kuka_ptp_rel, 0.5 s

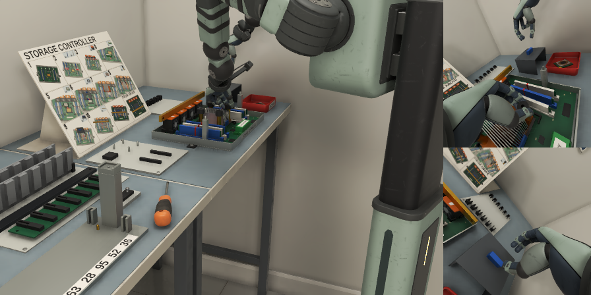R joints 118 14 1 68 -13 -16 -27, 673 -251 133, 1 0 -100, 94 35 1, 28, tips 12 19 104, 20 60 105, 5 59 105, -8 34 56. L joints 113 -4 26 99 -5 23 4, 508 -72 60, -10 -49 -87, -98 21 0, 11, tips 20 -23 104, 20 -48 105, 5 -45 103, -8 -35 48. Torso joints 795. Base. Camera -434 1052 481, 61 -71 -36, -75 -66 2

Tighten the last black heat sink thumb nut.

R: PTP_REL {A1 -0.11, A2 0.06, A3 0.01, A4 -0.17, A5 -0.05, A6 -0.09, A7 -0.01}
R: GRIP(28.0)
L: PTP_REL {A1 -0.04, A2 -0.07, A3 0.03, A4 -0.12, A5 0.08, A6 -0.08, A7 0.07}
L: GRIP(12.1)
L: SET_thumb({thumb_x 3.7, thumb_y 44.6, thumb_z 27.9})
L: SET_index({index_x 5.4, index_y -25.1, index_z 14.0})
L: SET_middle({middle_x 0.5, middle_y -17.4, middle_z 10.5})
L: SET_ring({ring_x 0.0, ring_y 0.0, ring_z 1.1})
